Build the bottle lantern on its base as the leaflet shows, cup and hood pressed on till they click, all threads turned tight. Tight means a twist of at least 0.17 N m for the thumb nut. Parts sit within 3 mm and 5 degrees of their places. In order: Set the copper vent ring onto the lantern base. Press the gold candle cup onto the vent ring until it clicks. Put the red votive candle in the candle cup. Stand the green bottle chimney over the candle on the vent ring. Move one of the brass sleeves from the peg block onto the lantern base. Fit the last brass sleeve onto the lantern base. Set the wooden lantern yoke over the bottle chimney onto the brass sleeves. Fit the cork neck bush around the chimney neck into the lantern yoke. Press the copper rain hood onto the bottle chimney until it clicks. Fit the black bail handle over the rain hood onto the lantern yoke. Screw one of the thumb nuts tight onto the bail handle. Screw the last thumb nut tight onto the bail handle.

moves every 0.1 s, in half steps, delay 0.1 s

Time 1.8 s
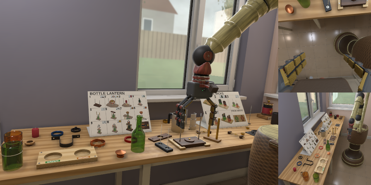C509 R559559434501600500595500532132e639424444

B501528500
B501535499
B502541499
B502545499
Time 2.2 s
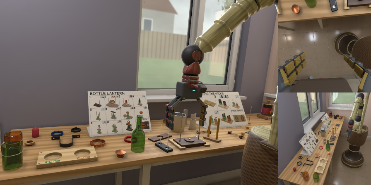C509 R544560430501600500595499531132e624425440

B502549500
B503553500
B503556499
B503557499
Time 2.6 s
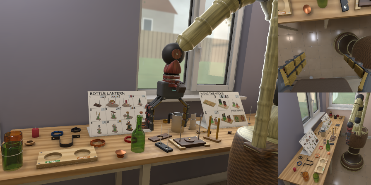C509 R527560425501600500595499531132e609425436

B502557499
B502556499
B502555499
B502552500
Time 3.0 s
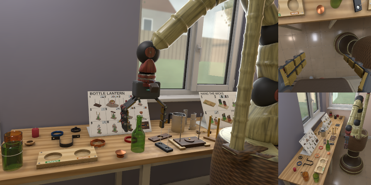C509 R504560419501600500595499531132e587424429

B502548500
B502544499
B502539499
B502534500
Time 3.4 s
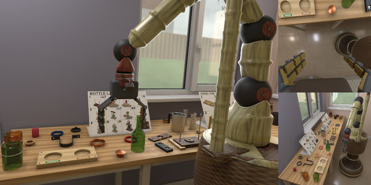C509 R486560413501600500595499531132e568424424

B502527500
B501520500
B500512500
B500506500
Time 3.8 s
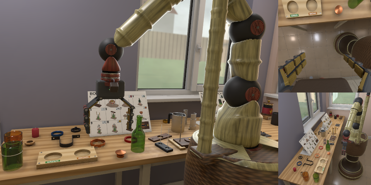C509 R475560411501600500595499531132e557424421

hold
hold
hold
hold
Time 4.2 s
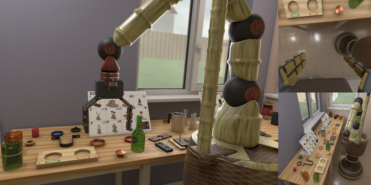C509 R475559411501600500595499531132e555424420

hold
hold
hold
R503478499
R500462509500500500473
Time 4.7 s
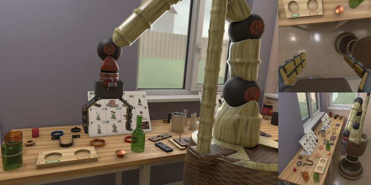C509 R475560410501600500595499531132e555424420

R489472544500502500500
R480498585500504500500
R472514615500506500500
R469516625502506501500
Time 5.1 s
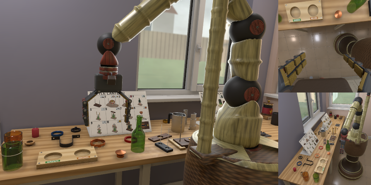C509 R473556419501600499595499530129e555424423

R471514626502508501500
R471514626503508502500
R469514625503508502500
R469514625503508502500
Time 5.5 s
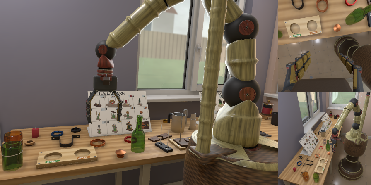C509 R466559445501600498597500525105e548427433

R469514625503510502500
R468514627503510502500
R468514627503510502500
R469516625503508502500
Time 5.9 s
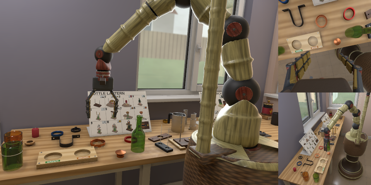C509 R459563471500600499598500518105e540433444

R471528621503508502500
R471542617502506501500
R477564604503506499500
R479584587
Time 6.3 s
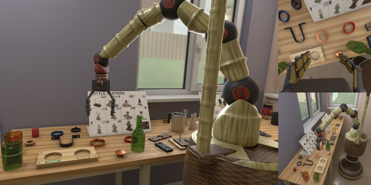C509 R452569496500600498599500512105e531443458

R487602561503502502500
R491608541
R498604520
R502588505
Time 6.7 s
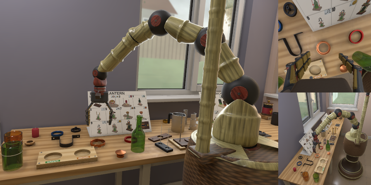C509 R448589511501600499599499510105e522458469

R501562498
R500536496
R502514497
hold
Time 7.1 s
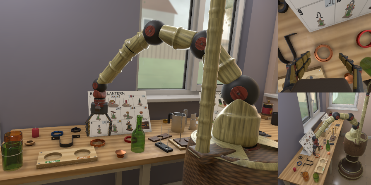C509 R448603512500600499599500510105e517466471

hold
hold
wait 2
R501494498
R504492497
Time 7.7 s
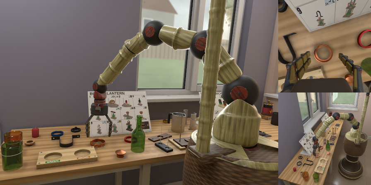C509 R448604512500600500599500511105e517467471

hold
hold
hold
R499506493
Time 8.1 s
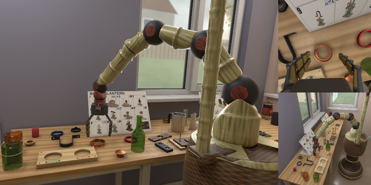C509 R448604512500600500599500511105e518466471

R495518488
R497532489
R498538495
R504532497
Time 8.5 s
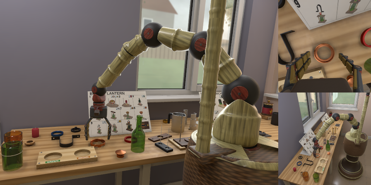C509 R447609510500600500599500510105e516469471

R503518499
R503504499
hold
hold
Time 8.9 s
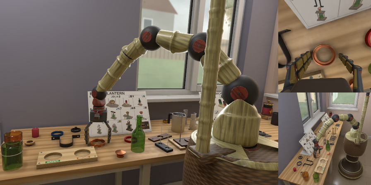C509 R447613510500600500599500510105e514472472

R501496498502500501470
hold
hold
R503496499
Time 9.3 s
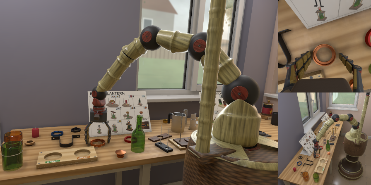C509 R447613510500600500599500510103e514472472

hold
hold
hold
R503496499
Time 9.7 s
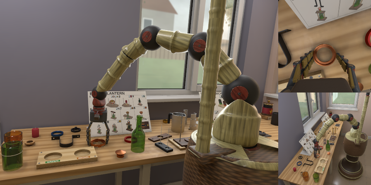C509 R447613510500600501599500510085e514472472

hold
hold
R503476499
R503452499
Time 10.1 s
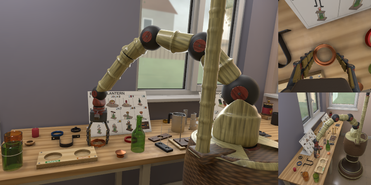C509 R447613510500600500599500510085e514472472

R500418500
R503398499
R503378499
R507372499498502499500
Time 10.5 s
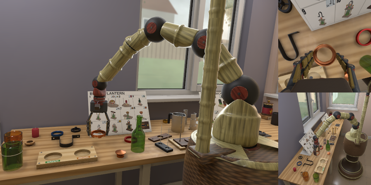C509 R447597510499600501599501511085e519463469

R520372502
R538376505
R565388507498502499500
R586404509499504497500
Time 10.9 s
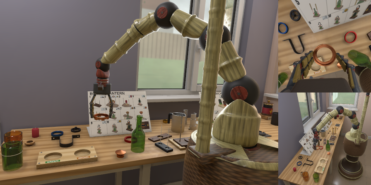C509 R453572511499600500600501510085e529448465

R606430511499504497500
R618452513499506497500
R627472514499508497500
R627480514501508498500
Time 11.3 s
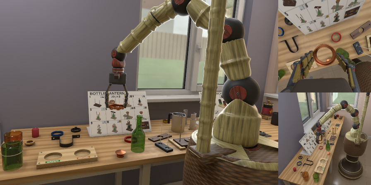C509 R475559513499600500600501506085e545435461

R630486513501508498500
R630488513499508497500
R630488513499508497500
R632488514499508497500
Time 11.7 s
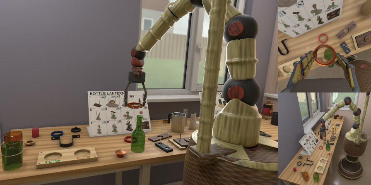C509 R501557516499600500600501500085e561427458

R631488516501508498500
R631488516501508498500
R630488513500508496500
R630488513500510496500
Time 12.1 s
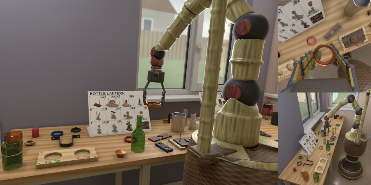C509 R527555519498600500600502495085e575422453

R630488513499510497500
R632488514499508497500
R632488514500506496500
R629490515502506497500
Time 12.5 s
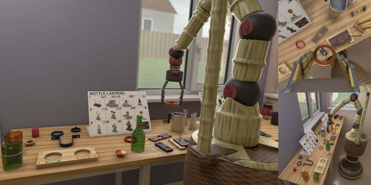C509 R553553522498600500599502489085e586419448

R627494514502506497500
R621498513499506497500
R600512510499504497500
R571528508
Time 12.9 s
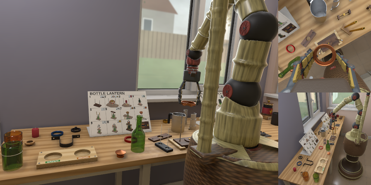C509 R578552525498600500599502485085e592418445

R537532503
R513526501
R502514497
hold
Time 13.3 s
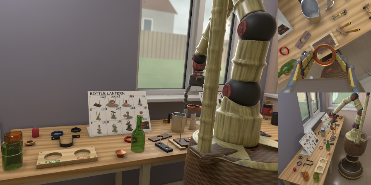C509 R584559526499600500599500484085e594420449

R501496498
hold
hold
hold
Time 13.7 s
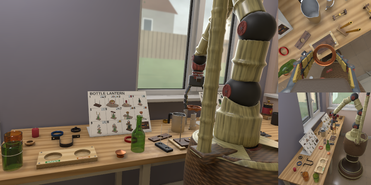C509 R584559526500600500599500484085e594420449

hold
R503498499
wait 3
R497508498
R494524499
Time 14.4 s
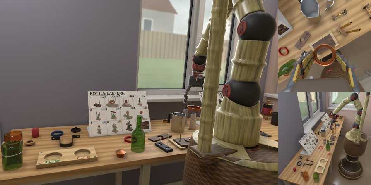C509 R584559526500600500599500484085e594420450

R494552499
R496572500
R499594497
R502602497
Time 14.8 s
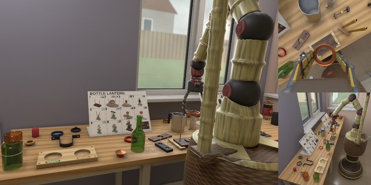C509 R583572527500600499599500484085e592425461

R503604495
R502598497
R502584497
R500568496
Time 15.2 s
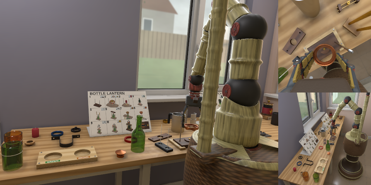C509 R583591527500600499599500484085e590433473

R501544498
R502524497
R502508497
hold
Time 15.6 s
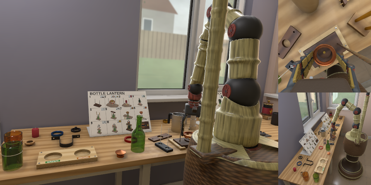C509 R583603526500600500599500484085e589439481

hold
R500498500
R500502500
R500504500
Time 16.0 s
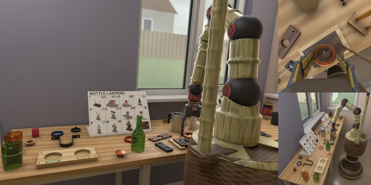C509 R583603526500600500599500484085e589440482

R500506500
R502506501
R501506498
R501504498
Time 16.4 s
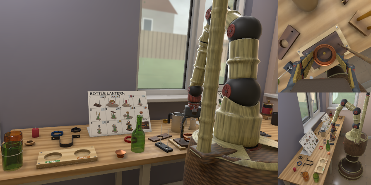C509 R583605527500600500599500484085e589441483

R501506498
R501508498
R501510498
R501508498
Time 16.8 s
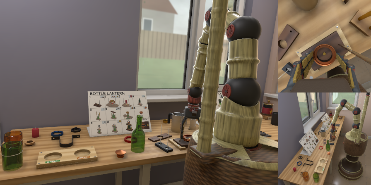C509 R583607527500600500599500484085e589442485

R501506498
R501506498
R501506498
R500498500
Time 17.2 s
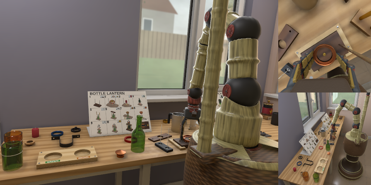C509 R583608527500600500599501484085e588443486

R501498498
hold
R502496497
hold
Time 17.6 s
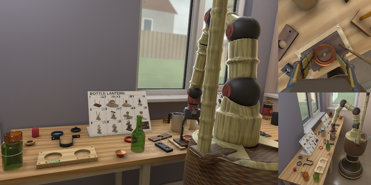C509 R583608527500600500599500484085e588443486

hold
R501496498500500500513
R502498497
hold
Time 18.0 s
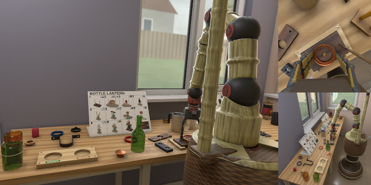C509 R583608527500600500599500484085e589443485

hold
hold
hold
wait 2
R500476500
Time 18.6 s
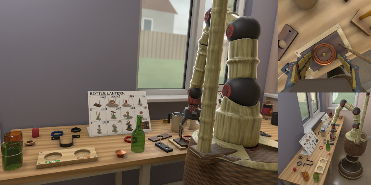C509 R583608527500600500599500484098e589443485

R500452500
R500418500
R501394498
R501376498
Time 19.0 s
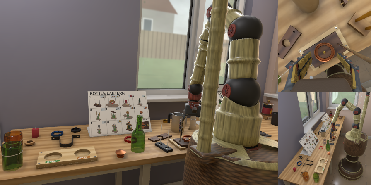C509 R583599527500600500599500484098e589437479

R501368503498502499465
R499368511
R495374525498500499500
R487398559500496500500
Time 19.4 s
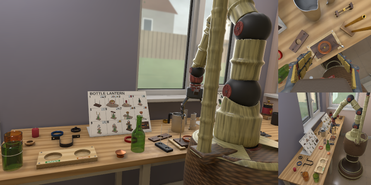C509 R583573527500600501599500484098e592425460

R480430594503494499500
R475470619504492500500
R475498628505490498500
R474510630507488499500
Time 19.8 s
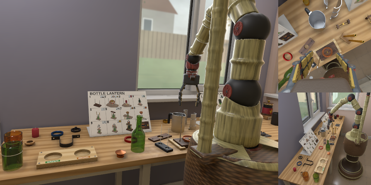C509 R578558547500600503599500489079e590425467

R474510630512488500500
R473510627512488500500
R473512627512488500500
R471512630511488501500
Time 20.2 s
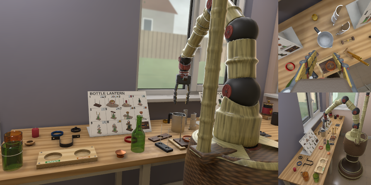C509 R572561574501600508600499497063e586434485

R473514631512488502500
R473516631512488502500
R474524625511490501500
R477546615509492500500
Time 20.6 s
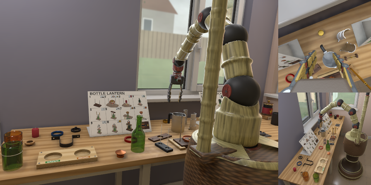C509 R567564598499599513600500505063e584444498

R481572599507494499500
R487598573
R493608549
R499604527
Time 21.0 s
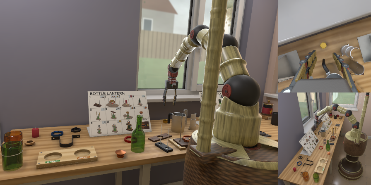C509 R563577619499599515600499509063e580462515

R500588516
R500562509
R501540503
R502516501
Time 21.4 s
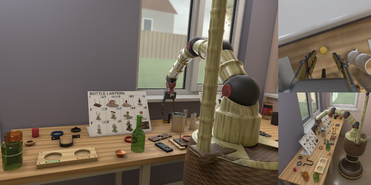C509 R562597623499599516600500509063e579476522

hold
R501498498502500501500
hold
hold
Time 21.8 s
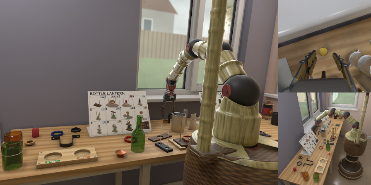C509 R562599624499599517600500509063e579477522

R496510500
R490524501500498500500
R491540504
R494544506
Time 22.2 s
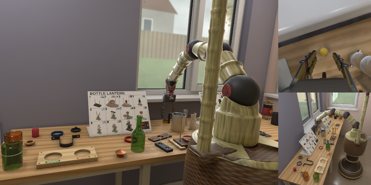C509 R561603624499599517600500510063e578481524

R497536505
R499522502
R500506500
hold
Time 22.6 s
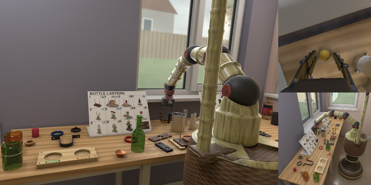C509 R560610626499599517600500510063e578485526

hold
R501498498502500501470
R501498498
R501496498500500500500
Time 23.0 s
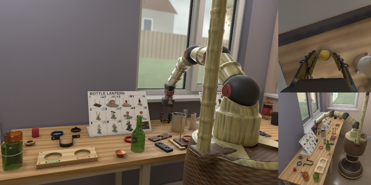C509 R560610625498598517600500510063e578485526

hold
hold
hold
hold
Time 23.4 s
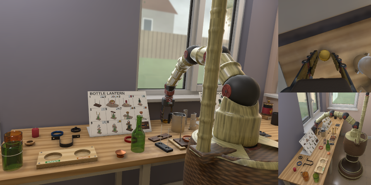C509 R560610626498598517600500510049e578485526

hold
hold
hold
hold
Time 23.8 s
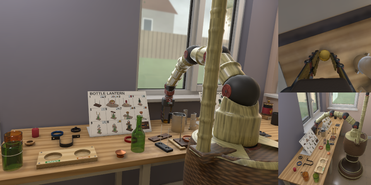C509 R560610626498598517600500510043e578485526

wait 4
R500494496
hold
hold
R501496498
